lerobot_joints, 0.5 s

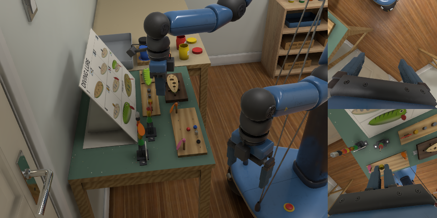R joints -24 43 60 0 -103 -135, 620 27 198, 0 0 -100, -36 -93 0, 14. L joints 22 13 97 0 -110 3, 478 376 132, 0 0 -100, -42 91 0, 94. Torso joints 742. Camera 814 897 814, -18 -77 -62, -96 26 -5
{"right_j1.pos": -24.2, "right_j2.pos": 42.8, "right_j3.pos": 60.3, "right_j4.pos": 0.0, "right_j5.pos": -102.9, "right_j6.pos": -134.6, "right_grip.pos": 15, "left_j1.pos": 22.0, "left_j2.pos": 13.2, "left_j3.pos": 96.8, "left_j4.pos": 0.2, "left_j5.pos": -110.1, "left_j6.pos": 3.2, "left_grip.pos": 100, "t1.pos": 742.3}

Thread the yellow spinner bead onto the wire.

{"right_j1.pos": -21.3, "right_j2.pos": 48.4, "right_j3.pos": 50.9, "right_j4.pos": 0.1, "right_j5.pos": -99.2, "right_j6.pos": -149.3, "right_grip.pos": 11, "left_j1.pos": 22.1, "left_j2.pos": 13.1, "left_j3.pos": 96.9, "left_j4.pos": 0.2, "left_j5.pos": -110.1, "left_j6.pos": 3.1, "left_grip.pos": 100, "t1.pos": 742.3}
